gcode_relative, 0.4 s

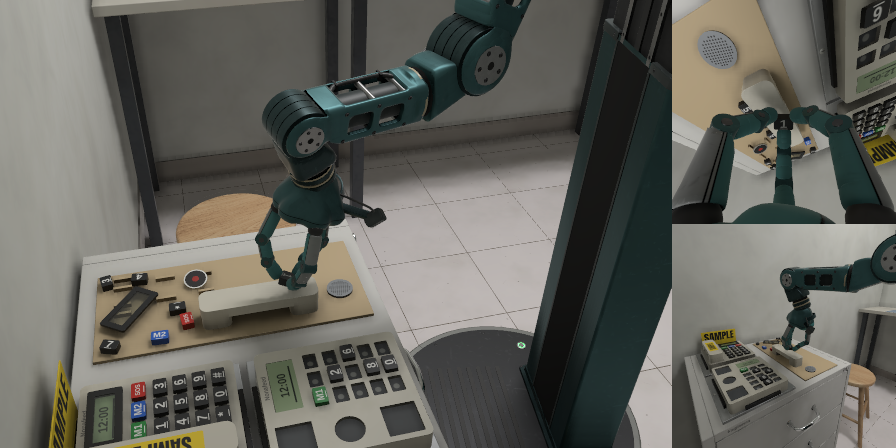R 439 176 82, 27 16 -95, 64 71 30, 19, tips 0 -18 152, 15 9 152, -16 9 152. Base. Camera 411 914 696, -4 -81 -58, -100 5 0

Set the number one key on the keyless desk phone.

G91 G1 X-3.8 Y33.7 Z-1.3 A5.0 B5.9 C-27.6 S3.8
